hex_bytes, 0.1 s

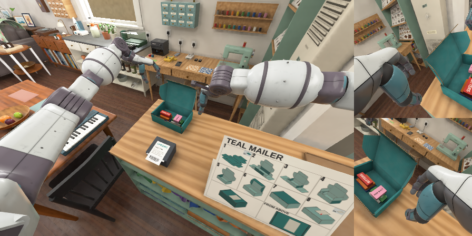R 129 471 533, -17 98 -5, 19 9 98, 46, tips 22 25 153, 30 90 154, 6 93 154. L -167 441 799, 21 97 -6, -86 16 -48, 58, tips 21 -19 153, 29 -97 155, 6 -98 154. Base. Head 6 46. Camera 660, 0 72 70, 100 0 0

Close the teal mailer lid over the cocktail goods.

7878BE7CE83684C75A9728008008008008017F38008008008337978547E381C8518A18007D180B8008167FE800800800800800800800800
